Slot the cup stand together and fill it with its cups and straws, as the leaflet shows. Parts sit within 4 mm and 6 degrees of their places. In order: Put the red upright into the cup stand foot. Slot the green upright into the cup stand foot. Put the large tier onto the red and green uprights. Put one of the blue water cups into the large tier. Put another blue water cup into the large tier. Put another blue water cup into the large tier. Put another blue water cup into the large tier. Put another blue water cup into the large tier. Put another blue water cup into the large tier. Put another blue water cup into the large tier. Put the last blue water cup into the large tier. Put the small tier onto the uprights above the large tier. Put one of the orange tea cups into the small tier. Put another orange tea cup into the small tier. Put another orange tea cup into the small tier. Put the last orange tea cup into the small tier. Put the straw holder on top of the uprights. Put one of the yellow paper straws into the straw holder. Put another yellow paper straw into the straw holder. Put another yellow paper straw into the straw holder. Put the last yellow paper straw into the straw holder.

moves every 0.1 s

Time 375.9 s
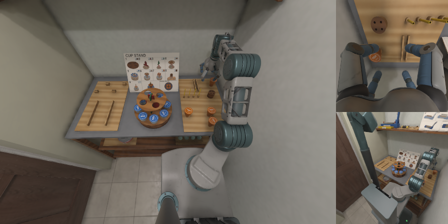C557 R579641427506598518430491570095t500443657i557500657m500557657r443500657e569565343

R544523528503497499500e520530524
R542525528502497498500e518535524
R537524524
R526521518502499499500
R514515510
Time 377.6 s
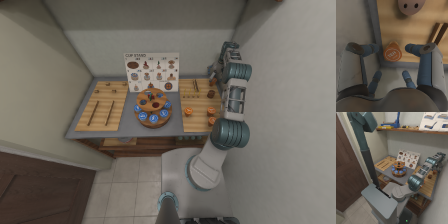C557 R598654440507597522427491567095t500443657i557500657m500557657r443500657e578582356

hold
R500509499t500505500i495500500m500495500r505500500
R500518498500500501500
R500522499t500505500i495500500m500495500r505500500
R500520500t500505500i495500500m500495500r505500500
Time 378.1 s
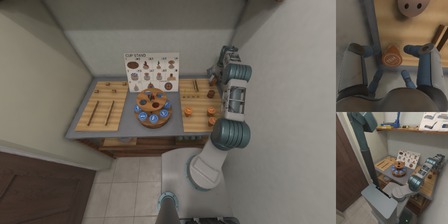C557 R597660440507597521427490567085t500448657i553500657m500552657r447500657e578584356

R500518500t500505500i495500500m500495500r505500500
R500514499t500500501i499500500m500499500r501500500
R501508499t500503500i494500499m500494499r506500499
Rt500500501i499500500m500499500r501500500
Rt500504499i495500499m500495499r505500499
Rt500501500i500500501m500500501r500500501
hold
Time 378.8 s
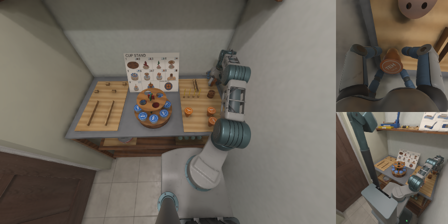C557 R598665439506597522427490567074t500453657i547500657m500546657r453500657e579586356

Rt500511500i490500500m500490500r510500500
Rt500512500i488500500m500488500r512500500
Rt500512500i487500500m500487500r513500500
Rt500512500i488500500m500488500r512500500
Rt500502499i497500499m500497499r503500499
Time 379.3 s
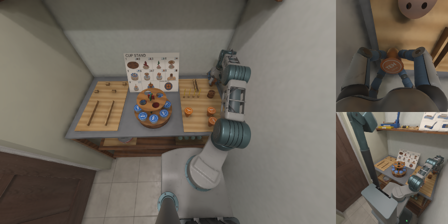C557 R598665439506597522427490567048t500467658i535500658m500534658r465500658e579586356

Rt500502498i494500497m500495497r506500497
hold
Rt500502499m500495498r505500498
Rm500496499r503500499
hold
R500496500
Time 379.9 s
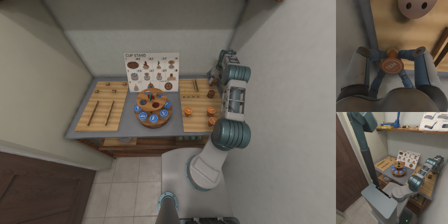C557 R598665439506597522427490567048t500466657i535500657m500533657r466500657e579586356

R500489500
R497487499
R492490496
R482492490
R469490483
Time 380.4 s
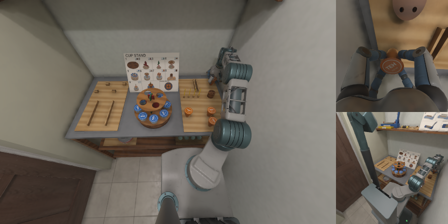C557 R594661437507597522427490567048t500466657i535500657m500533657r466500657e577581354

R460486477
R456483474499500500500
R455480473e483475475
R454479474
R455477473499499500500
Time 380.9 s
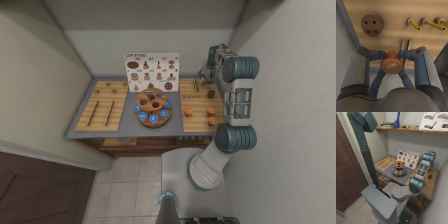C557 R572652425507597522427490567048t500466657i535500657m500533657r466500657e568566342

R456476474499497500500
R456476474499496500500
R457475474499495500500
R456475474499494501500
R457475473499493501500
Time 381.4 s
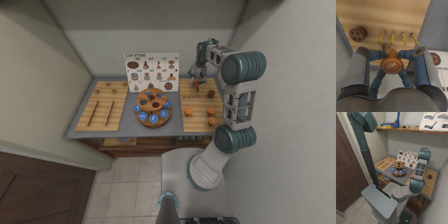C557 R549639411505597522422490562048t500466657i535500657m500533657r466500657e561556329

R457475473500493500500
R457475473500492500500
R457475474499492500500
R457475474499492500500i494499498m501497499r502499499
R457476474499491500500
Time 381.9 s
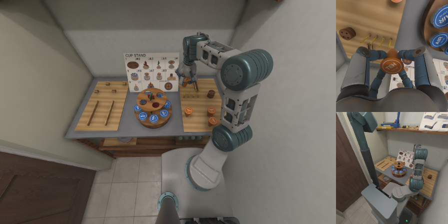C557 R527626397502597522414490550048t500466657i534500657m500533657r466500657e555550318

R456477473500491500500
R456478472500491500500
R456479472499491500500
R456480472499492501500
R455482472500492501500
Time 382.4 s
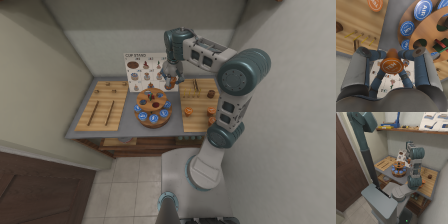C557 R504615382498597522407490536048t500466657i534500657m500534657r466500656e550547312

R455484472501493501500
R454486471501493501500
R454490470501494502500
R454494470501494502500
R454500470501495502500
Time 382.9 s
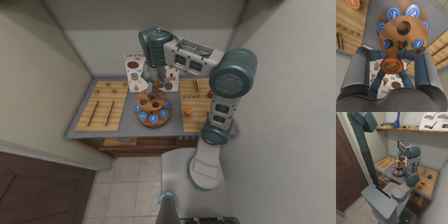C557 R480609367493597524404487525048t500466657i534500657m500534657r466500656e542546310

R454506471500497501500t500503499i494499498m501497499r502499500
R460512476499498499500i494499498m501497499r502499500
R470515484498499497500i494499498m501497499r502499499e473508504
R483513492498500497500i494499498m501497499r503499499
R494507497i494499498m501497499r503499499
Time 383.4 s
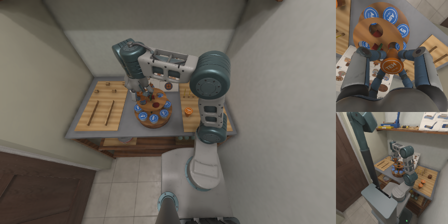C557 R463615356495597522403490522048t500467656i534500657m500534657r466500657e529549311

R499501499i494499498m501497499r503499499
Ri494499498m501497499r503499499
Ri494499498m501497499r502499499
Ri494499498m501497499r502499499
Ri494499498m501497499r502499500
Ri494499498m501497499r502499500
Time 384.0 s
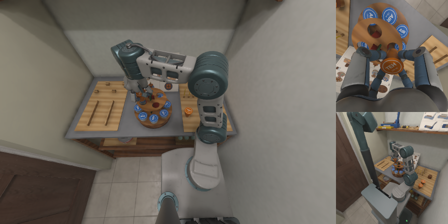C557 R462615356495597522403490522048t500467656i534500657m500534657r466500656e528549311

Ri494499498m501497499r503499500
Ri494499498m501497499r503499499
Ri494499498m501497499r503499499
Ri494499498m501497499r503499499
R501499499i494499498m501497499r502499499
Ri494499498m501497499r502499499
Ri494499498m501497499r502499499
R500500500i494499498m501497499r502499499
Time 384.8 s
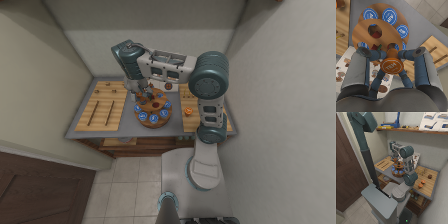C557 R462615355495597522403490522048t500467656i534500657m500534657r466500656e529549311

Ri494499498m501497499r502499500
R500501500499500500500i494499498m501497499r502499500
R501505501497500500500i494499498m501497499r502499500
R501511503495500500500i494499498m501497499r503499499
R501519502495500500500i494499498m501497499r503499499
R500523501i494499498m501497499r503499499
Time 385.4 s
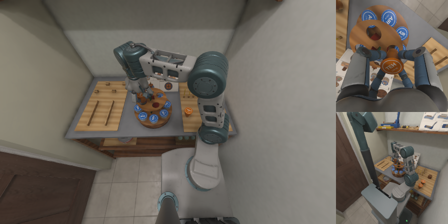C557 R463620356495599516403492523048t500467656i534500657m500534656r466500657e529550313

R500522500499500500500i494499498m501497499r502499499
R500517499i494499498m501497499r502499499
R501513500i494499499m501497500r502499500
R501509500i494499499m501497500r503499500
R500505500i494499498m501497499r503499499
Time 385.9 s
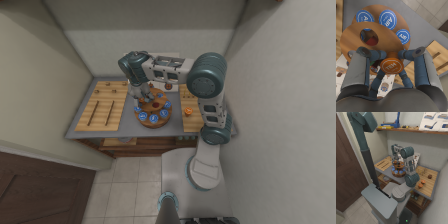C557 R463629356496599515403492523048t500467656i534500657m500534657r466500657e528551314

Ri494499498m501497499r503499499
Ri494499498m501497499r502499500
Ri494499498m501497499r502499500
hold
Rt500501500i497499499m501498500r501499500
R500499500t500501500i501500500m500500501r500500499
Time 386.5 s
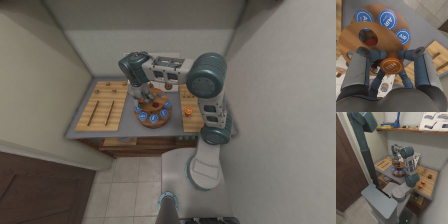C557 R463629356495599516403492523048t500467656i534500657m500534657r466500657e528551314

R500498500t500498500i502500500m500502500r498500500
Rt500496500i504500500m500504500r496500500
R500496500t500496500m500504499r496500500
R500492500
R500487500
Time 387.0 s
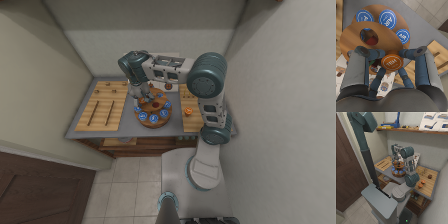C557 R463627356495599515403492522057t500462657i538500657m500538657r462500657e528551314

R500482500
R504483499
R512489498t500499500i501500500m500501500r499500500
R524493497t500498500i502500500
R538495497
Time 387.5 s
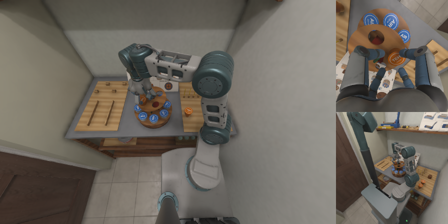C557 R467620355495599516403492522059t500461657i539500657m500539657r461500657e533549312

R548496498r499500500
R553499498
R555503499t500499501m500501501
R555506501499500499500
R553510503497500499500
